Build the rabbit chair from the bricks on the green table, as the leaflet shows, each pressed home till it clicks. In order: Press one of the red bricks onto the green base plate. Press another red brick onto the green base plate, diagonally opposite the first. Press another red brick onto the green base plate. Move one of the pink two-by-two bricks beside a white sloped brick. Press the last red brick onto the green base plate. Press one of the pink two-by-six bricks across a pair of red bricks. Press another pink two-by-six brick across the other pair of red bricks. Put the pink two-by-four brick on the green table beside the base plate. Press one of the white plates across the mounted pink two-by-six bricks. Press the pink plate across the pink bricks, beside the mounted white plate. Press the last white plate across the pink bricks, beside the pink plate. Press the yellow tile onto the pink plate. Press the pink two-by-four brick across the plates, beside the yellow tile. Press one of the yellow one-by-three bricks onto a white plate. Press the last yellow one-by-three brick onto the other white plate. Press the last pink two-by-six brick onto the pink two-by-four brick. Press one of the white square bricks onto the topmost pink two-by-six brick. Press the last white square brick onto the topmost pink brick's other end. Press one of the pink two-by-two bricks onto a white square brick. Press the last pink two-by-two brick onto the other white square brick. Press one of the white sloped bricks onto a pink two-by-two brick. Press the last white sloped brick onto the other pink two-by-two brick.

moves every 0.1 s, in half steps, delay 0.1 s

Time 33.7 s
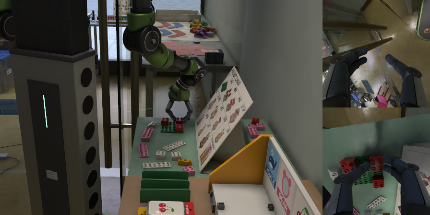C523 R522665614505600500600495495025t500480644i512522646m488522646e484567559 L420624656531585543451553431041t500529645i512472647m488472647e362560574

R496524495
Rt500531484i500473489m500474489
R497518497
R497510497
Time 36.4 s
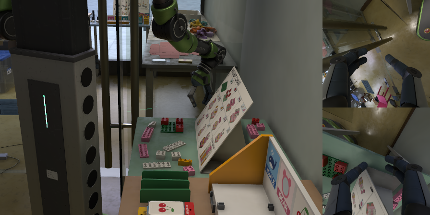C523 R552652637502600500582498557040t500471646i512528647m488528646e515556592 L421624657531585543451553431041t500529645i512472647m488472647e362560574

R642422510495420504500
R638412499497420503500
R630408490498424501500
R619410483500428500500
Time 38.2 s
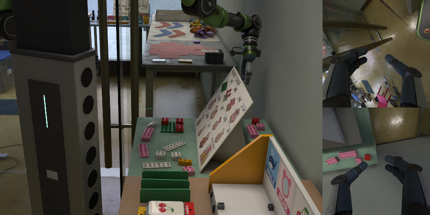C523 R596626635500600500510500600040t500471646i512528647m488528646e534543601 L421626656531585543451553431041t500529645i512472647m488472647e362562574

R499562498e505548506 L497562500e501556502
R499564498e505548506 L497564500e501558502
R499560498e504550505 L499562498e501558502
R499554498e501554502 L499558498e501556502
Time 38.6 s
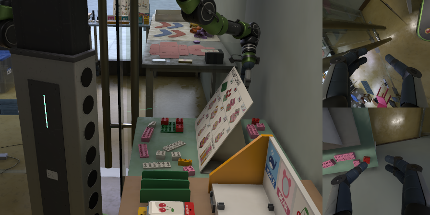C523 R595635635500600500510500600040t500471646i512528647m488528646e534549601 L421634657531585543451553431041t500529645i512472647m488472647e362569574

R499552498e501554502 L499556498e501556502
R496552498e501554502 L497554497e501556502
R497544500e497558500 L499546498e500556500
R497528500e496550498 L499530498e500546500
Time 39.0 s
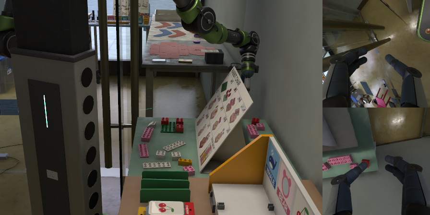C523 R595644635500600500510500600040t500471646i512528647m488528646e535558601 L421643657531585543451553431041t500529645i512472647m488472647e362578575

R499512498
hold
R497500497
hold
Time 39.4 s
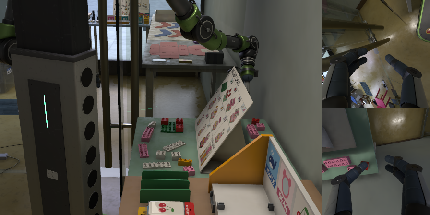C523 R596647636500600500510500600040t500471646i512528647m488528646e534564600 L421647657531585543451553431041t500529645i512472647m488472647e362583574

hold
L497500500
R500500494
R507502481
R518508457
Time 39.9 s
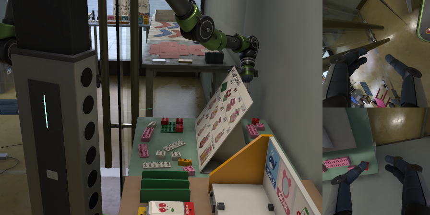C523 R595648635500600500510500600040t500471646i512528647m488528646e534564601 L421647657531585543451553431041t500529645i512472647m488472647e362583574

R535518421
R549528393504500502500
R553540376513500499500
R550548378521498497500
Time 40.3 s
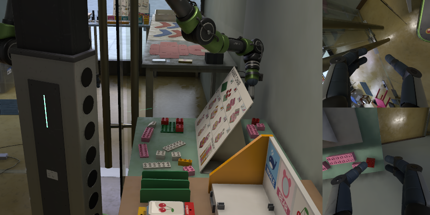C523 R601651623500600501510499600040t500471646i512528647m488528646e536567593 L421647657531585543451553431041t500529645i512472647m488472647e362583574

R539550402526496496500
R530546431523496496500
R517538461516496497500
R507530481509498498500
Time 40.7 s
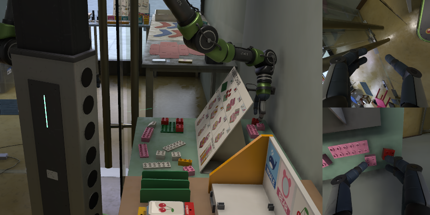C523 R608658609500599513508487599040t500471646i512528647m488528646e536571584 L421647656531585543451553431041t500529645i512472647m488472647e362583574

R502518493
hold
hold
hold
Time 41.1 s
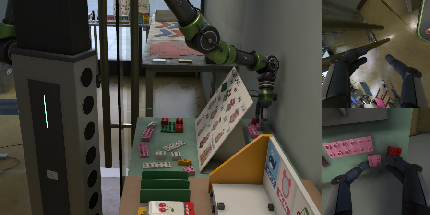C523 R609662607501599517507483598040t500471646i512528647m488528646e537570583 L421647657531585543451553431041t500529645i512472647m488472647e362583574

hold
hold
hold
R497496500
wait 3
R497508500
R499520498
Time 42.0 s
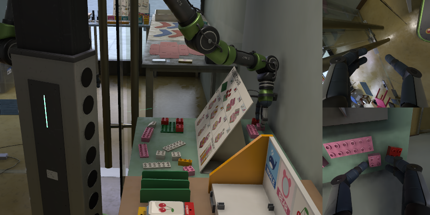C523 R609662607501599517507483598040t500471646i512528647m488528646e537570583 L421647657531585543451553431041t500529645i512472647m488472647e362583574

R499526498
R499524498
R500516500
R497510500
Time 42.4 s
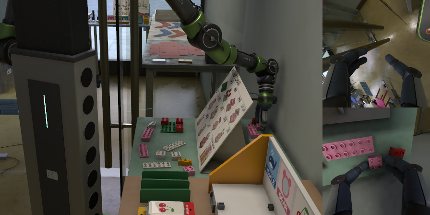C523 R609666607501599517507483598040t500471646i512528647m488528646e540567584 L421647657531585543451553431041t500529645i512472647m488472647e362583574

hold
hold
hold
Rt500505500i500496500m500496500
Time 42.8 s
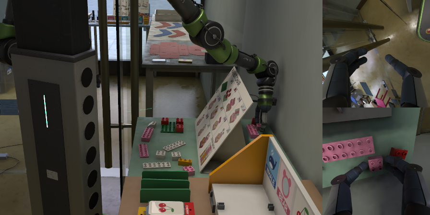C523 R609667607501599517507483598040t500471646i512528647m488528646e541567584 L421647657531585543451553431041t500529645i512472647m488472647e362583574

Ri500495500
Rt500505500m500496500
Rt500505500i500495500m500496500
Rt500505500i500495500m500496500
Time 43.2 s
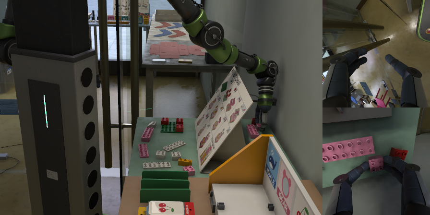C523 R609667607501599517507483598030t500476646i512523647m488524646e541567584 L421647657531585543451553431041t500529645i512472647m488472647e362583574

Rt500501500i500499500m500496500
Rt500508497i500495498m500496499
Rt500521491i500484494m500486495
Rt500532483i500475489m500476490
Rt500534482i500473489m500473489
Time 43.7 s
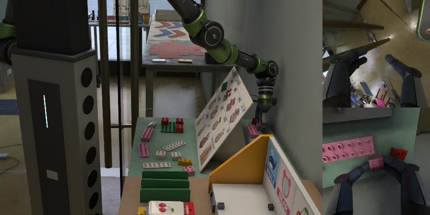C523 R609667607501599517507483598026t500479644i512522646m488522646e541567584 L421647657531585543451553431041t500529645i512472647m488472647e362583574

Rt500532483i500472489
Rm500473489
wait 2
R497486500
R496472501
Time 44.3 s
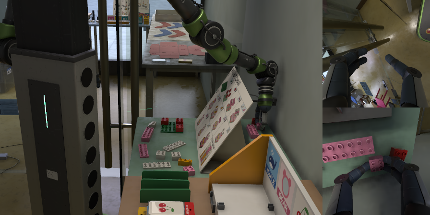C523 R609667607501599517507483598025t500480644i512522646m488522646e540567584 L421647657531585543451553431041t500529645i512472647m488472647e362583574

R494462505
R491456514499504498500
R484450533494512500500
R474444555492520499500
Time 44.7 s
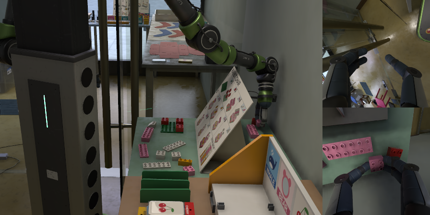C523 R609663608501599516508483598025t500480644i512522646m488522646e537570583 L421647656531585543451553431041t500529645i512472647m488472647e362583574

R458444582490530498500
R440454601490540495500
R416478614495548494500
R398504617500554494500
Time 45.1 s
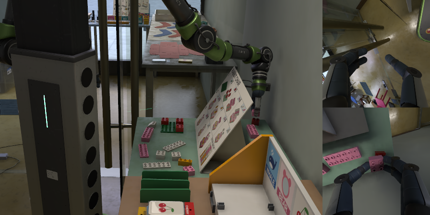C523 R603654619505599511521488597025t500480644i512522646m488522646e533571588 L421647657531585543451553431041t500529645i512472647m488472647e362583574

R378526607508554493500
R364540591512554492500
R350544568516552491500
R340542548520548493500
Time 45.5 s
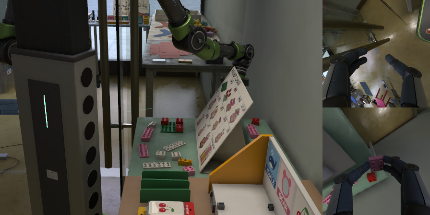C523 R583658638513599511551484584025t500480644i512522646m488522646e520576592 L421647657531585543451553431041t500529645i512472647m488472647e362583574

R333532525520544496500
R328524507519540497500
R328512489516536500500
R327506476513534499500
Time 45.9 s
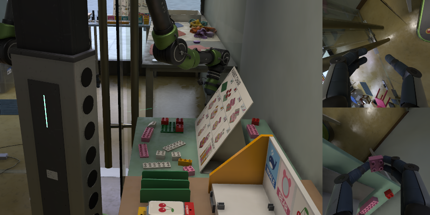C523 R561663643519597516567475570025t500480644i512522646m488522646e506584584 L421647657531585543451553431041t500529645i512472647m488472647e362583574

R331498465510530502500
R331494457505526506500t500531485i500472488m500473488
R335490448501522507500
R338490443499520508500
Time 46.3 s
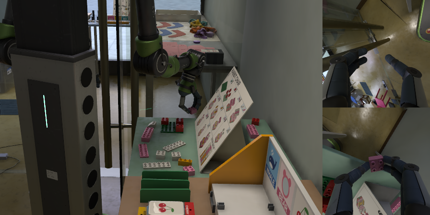C523 R530663638522596517580472554025t500480644i512522646m488522646e486590564 L420647657531585543451553431041t500529645i512472647m488472647e362583574

R340492439495518507500
R345494436495516507500
R359500440492514507500
R381506447494510505500
